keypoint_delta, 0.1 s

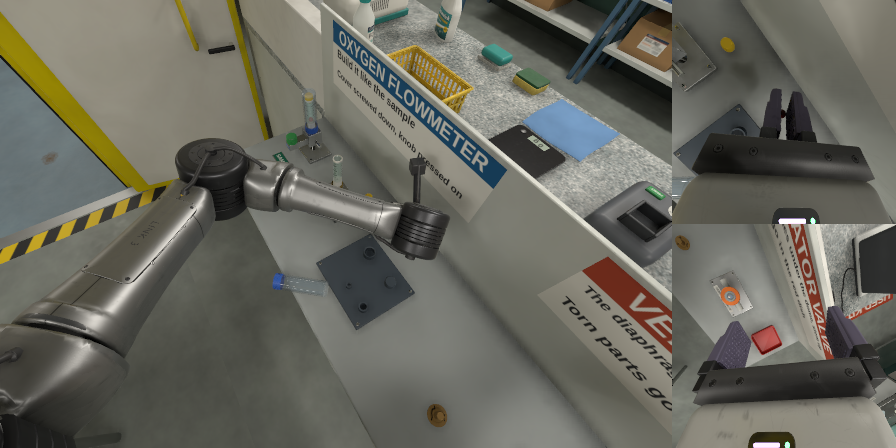R 413 266 -157, 18 88 43, 90 -33 30, 94. L 156 531 338, 16 76 63, 97 0 -25, 10. Base. Head 30 59. Camera 633, 0 86 51, 100 0 0

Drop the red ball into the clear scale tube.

R500500500 L462461524504500498514500499 B500500500
